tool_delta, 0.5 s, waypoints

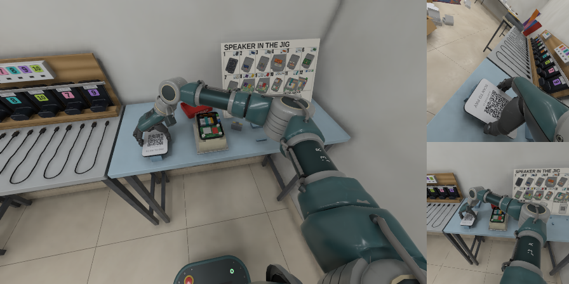R -217 456 389, -1 100 2, -99 -1 -17, 84, tips 16 -1 124, 24 98 125, 6 98 125, -10 43 56, -22 42 51. Base. Camera 497, 0 77 64, 100 0 0

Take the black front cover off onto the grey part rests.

R500500502500500500512t500491499i500507499m500507500r500499501l500500500 B500500500
